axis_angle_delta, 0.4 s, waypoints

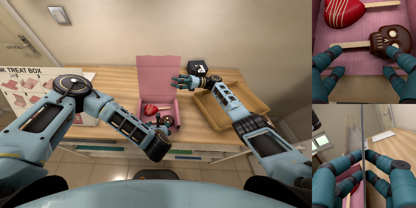R 577 -99 139, 3 100 3, 94 -1 -35, 0, tips 18 -7 130, 19 6 131, -19 7 131, -19 -6 130. L 358 -10 28, 65 -2 -76, -2 -100 1, 63, tips 19 39 131, 19 -40 131, -19 -40 131, -19 39 131. Base. Head 0 54. Camera 126 0 556, 58 0 -81, 0 -100 0

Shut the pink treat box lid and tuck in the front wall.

right position: -2.3 0.0 0.4; rotation: -0.05 -1.00 0.00 11.0; thumb: 0.0 2.2 -1.4; index: 0.0 -3.5 -2.7; middle: 0.0 -3.5 -2.6; ring: 0.0 3.4 -2.5
left position: 0.0 0.0 -0.4; rotation: 0.89 0.42 0.16 0.6; gripper: 6.4; thumb: 0.0 0.1 0.0; index: 0.0 0.0 0.0; middle: 0.0 0.0 0.0; ring: 0.0 0.2 0.1
base: 0.0 0.0 0.0
